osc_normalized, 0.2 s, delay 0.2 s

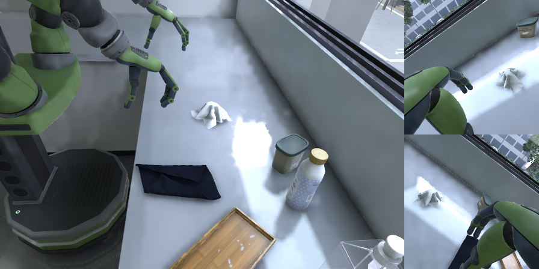R 529 -417 222, 0 0 -100, 99 12 0, 75, tips 15 -10 145, 23 80 144, 6 81 144. L 568 -37 222, 0 0 -100, -100 0 0, 118, tips 15 27 141, 23 -110 144, 6 -110 144. Camera 596 -985 587, 11 76 -64, 99 -9 6

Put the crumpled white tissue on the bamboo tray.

[0.180, 0.183, -0.103, -0.005, -0.013, 0.064, -0.01, -0.001, 0.021, -0.001, 0.000, 0.000, 0.000, 0.000, 0.000, 0.000, 0.000, 0.000, 0.000, 0.000, 0.000, 0.000, -1.00, 0.000, 0.000, 0.000, 0.000, 0.000, 0.000, 0.000, 0.000, 0.000]
